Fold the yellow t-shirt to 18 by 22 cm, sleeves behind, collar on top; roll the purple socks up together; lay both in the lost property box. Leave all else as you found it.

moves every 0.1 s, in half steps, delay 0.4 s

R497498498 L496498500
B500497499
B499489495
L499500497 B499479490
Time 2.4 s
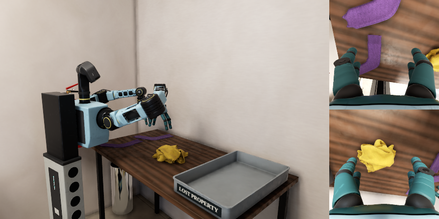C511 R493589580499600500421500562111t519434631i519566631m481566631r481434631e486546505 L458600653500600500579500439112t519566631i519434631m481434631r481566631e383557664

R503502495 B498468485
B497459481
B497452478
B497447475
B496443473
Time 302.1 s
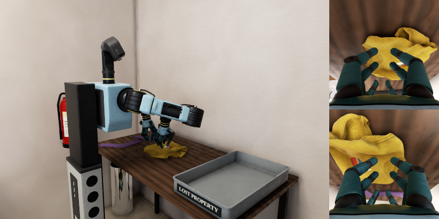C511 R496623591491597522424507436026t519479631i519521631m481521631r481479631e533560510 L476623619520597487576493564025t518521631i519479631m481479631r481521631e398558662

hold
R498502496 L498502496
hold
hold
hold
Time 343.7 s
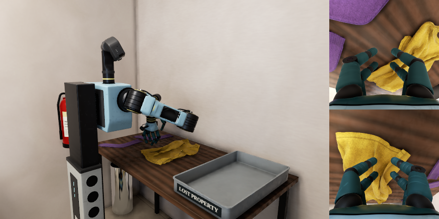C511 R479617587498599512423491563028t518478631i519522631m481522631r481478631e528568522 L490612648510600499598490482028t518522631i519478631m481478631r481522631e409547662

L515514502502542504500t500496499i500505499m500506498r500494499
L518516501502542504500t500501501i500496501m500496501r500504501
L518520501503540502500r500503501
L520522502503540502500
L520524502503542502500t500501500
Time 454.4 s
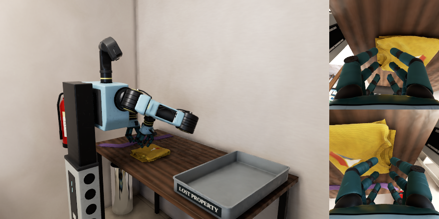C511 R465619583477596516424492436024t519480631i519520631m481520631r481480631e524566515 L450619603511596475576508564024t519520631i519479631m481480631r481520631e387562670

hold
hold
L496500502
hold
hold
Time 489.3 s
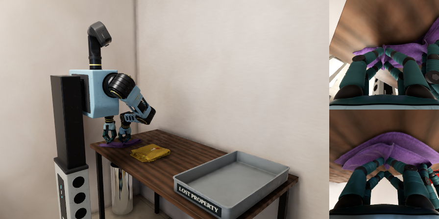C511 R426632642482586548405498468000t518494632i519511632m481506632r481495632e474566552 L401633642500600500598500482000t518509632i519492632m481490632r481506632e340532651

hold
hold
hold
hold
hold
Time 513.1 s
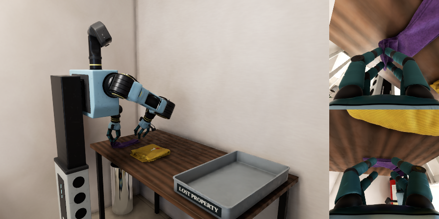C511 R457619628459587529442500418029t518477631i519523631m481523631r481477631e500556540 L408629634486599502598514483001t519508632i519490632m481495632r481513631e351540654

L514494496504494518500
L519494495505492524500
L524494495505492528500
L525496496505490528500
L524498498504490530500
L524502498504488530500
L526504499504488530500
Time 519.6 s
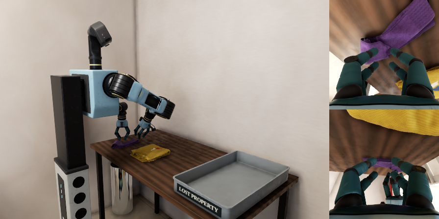C511 R457619628459587529442500418029t518477631i519523631m481523631r481477631e500556540 L425626636500600500599500513025t519521631i519480631m481480631r481520631e356543655

L488500500500508491500t500508500i500492500m500492500r500508500
L480500503500514484500
L474498501501518478500
L469498498500522475500
L467498497501522473500
L466500495500522472500
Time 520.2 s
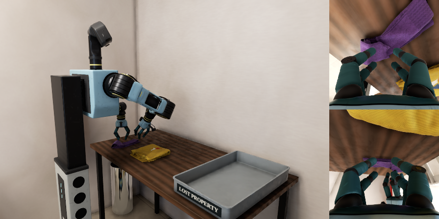C511 R457619628459587529442500418029t518477631i519523631m481523631r481477631e500556540 L424626637504600500599496511038t519527631i519473631m481473631r481526631e354542655

L467502493500518472500
L466506487498516471500
L465510485498514471500
L466514483496514470500
L468520484495512472500
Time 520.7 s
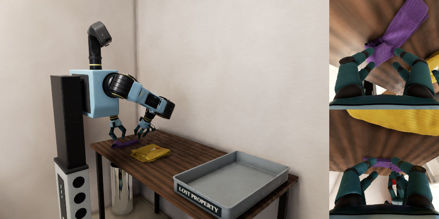C511 R457619628459587529442500418029t518477631i519523631m481523631r481477631e500556540 L418626637523597499597477495042t519529631i519471631m481471631r481529631e342534651

L475526488495508476500
L482530495496504482500
L490528497
L495520497499502493500
L498512496
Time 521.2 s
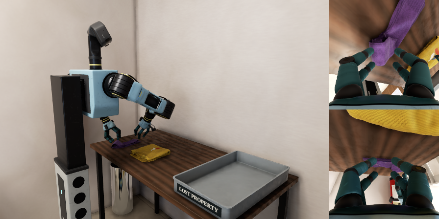C511 R457619628459587529442500418029t518477631i519523631m481523631r481477631e500556540 L411629634543590493589457486042t519529631i519471631m481471631r481529631e334525647

hold
hold
hold
hold
L499502497
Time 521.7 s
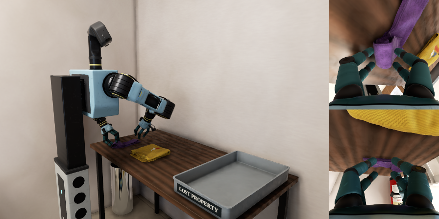C511 R457619628459587529442500418029t518477631i519523631m481523631r481477631e500556540 L409633634549587491585450485042t519529631i519471631m481471631r481529631e334527647

L499504497
L499506497
L499506497
L500506496
L500506496
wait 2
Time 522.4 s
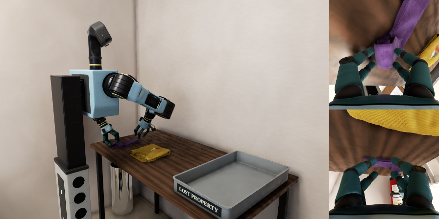C511 R457619628459587529442500418029t518477631i519523631m481523631r481477631e500556540 L409634634549587491585450485042t519529631i519471631m481471631r481529631e334527647

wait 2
L499500497
Lt500495500i500505500m500505500r500495500
hold
L499502497t500495500i500505500m500505500r500495500
Lt500495500i500505500m500505500r500495500
L500502496499500497500t500495500i500505500m500505500r500495500
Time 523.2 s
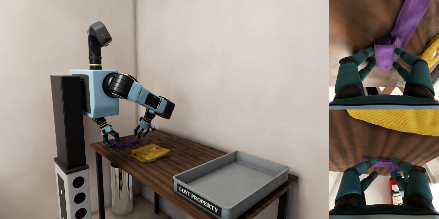C511 R457619628459587529442500418029t518477631i519523631m481523631r481477631e500556540 L409635634549587491585450485042t519529631i519471631m481471631r481529631e335528647

Lt500495500i500505500m500505500r500495500
L502502497t500495500i500505500m500505500r500495500
L501502498501500498500t500495500i500505500m500505500r500495500
L502502497t500495500i500505500m500505500r500495500
L500502496499500497500t500495500i500505500m500505500r500495500
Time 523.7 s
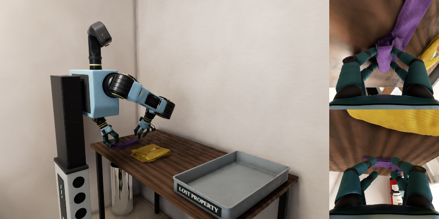C511 R457619628459587529442500418029t518477631i519523631m481523631r481477631e500556540 L409636634550586491585449485026t519521631i519479631m481479631r481521631e335529647

Lt500495500i500505500m500505500r500495500
L500502496t500495500i500505500m500505500r500495500
L502502497501500498500t500495500i500505500m500505500r500494500
Lt500495500i500506500m500505500r500494500
Lt500494500i500506500m500506500r500494500
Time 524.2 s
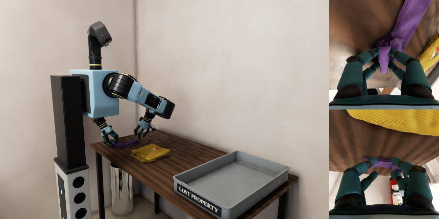C511 R457619628459587529442500418029t518477631i519523631m481523631r481477631e500556540 L410637634551586491584448485013t519514631i519485631m481485631r481515631e335529648

Lt500493499i500507499m500506499r500493499
Lt500497499i500503499m500507499r500492499
Lm500508498r500491498
Lt500493497i500510496m500508496r500492496
Lt500489496i500515494m500514494r500487494
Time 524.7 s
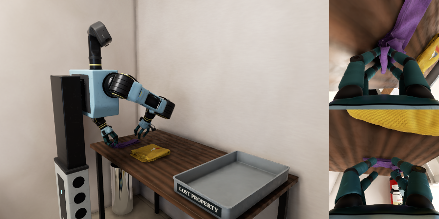C511 R457619628459587529442500418029t518477631i519523631m481523631r481477631e500556540 L410637634552585491584447485006t519510633i519488633m481489632r481510632e336530648

Lt500487494i500519492m500518491r500483491
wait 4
L501496498500496504500
L504492498500494512500
L505486496503490520500
L508484493503488527500
L508482493505486532500
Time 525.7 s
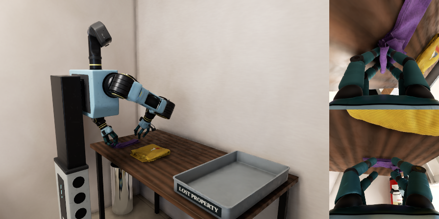C511 R457619628459587529442500418029t518477631i519523631m481523631r481477631e500556540 L410637634552585491584448485004t519509632i519488632m481489632r481509632e336530648

L510482494504484534500t500488495
L509484496504484534500
L510486494501482535500
L511486497499482534500
L511486497497480533500
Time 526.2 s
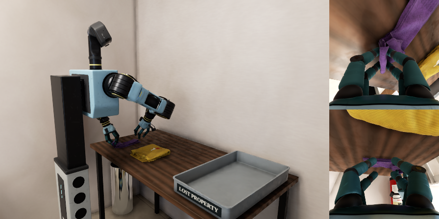C511 R457619628459587529442500418029t518477631i519523631m481523631r481477631e500556540 L411634634536593496593463492004t518508632i519488633m481489633r481508632e337530648

L513486498498480531500
L513488498498480531500e551526520
L514490499498480531500e554526519
L513492501498480531500
L513494501496480532500r500485493
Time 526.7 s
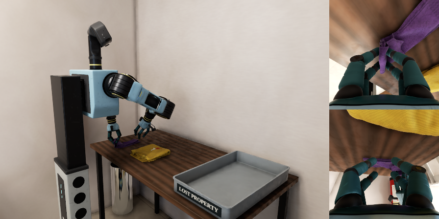C511 R457619628459587529442500418029t518477631i519523631m481523631r481477631e500556540 L413631634512599499599488505004t518508632i519488633m481489633r481508632e343536651

L515494502496480532500
L515496502494478531500
L515498502492478530500
L515500502490478529500
L517500503491478527500
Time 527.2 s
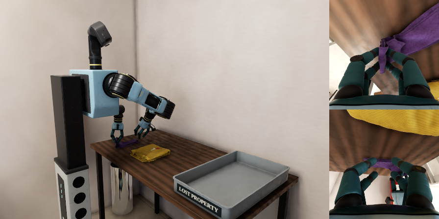C511 R457619628459587529442500418029t518477631i519523631m481523631r481477631e500556540 L415630634489599496597512520004t518507632i519487633m481489633r481508632e354542655

L516502504491478527500
L515502506491478527500
L515502506489478528500
L517504507490476526500
L518506508488476525500
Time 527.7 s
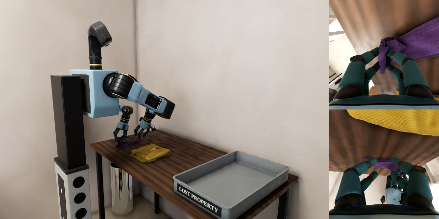C511 R457619628459587529442500418029t518477631i519523631m481523631r481477631e500556540 L418630635469594486587534534004t518507632i519487633m481489633r481508632e365547656

L517508510487476523500
L516508509490480517500
L510508506493484512500
L505504503
hold
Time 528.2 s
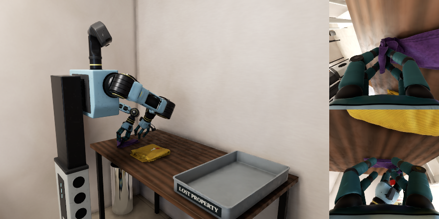C511 R457619628459587529442500418029t518477631i519523631m481523631r481477631e500556540 L422631637454584471571554544004t518507632i519487633m481489633r481507631e376552655

hold
hold
L502496501506496494500t501492496i500517492m500515493r500488494
L505494503510492487500t501501498i500507495m500505496r500498497
L506494506514488483500t501511499i500495497m500494498r500510499
L507494504516488479500t500514500i500491499m500490499r500514500
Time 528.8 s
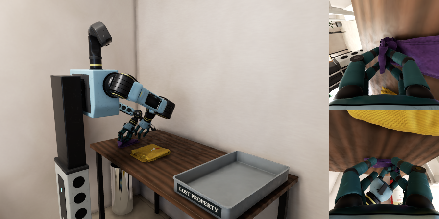C511 R457619628459587529442500418029t518477631i519523631m481523631r481477631e500556540 L423632638451579463563561547004t518507632i519487633m481489633r481507631e382554654

L507494504516490479500t500514500i500489499m500489499r500515500
L507496504517494478500t500508500i500492500m500492500r500509500
L507496504519496479500t500502500i500497500m500497500r500504500
L505496503519498479500
L505496503519500479500
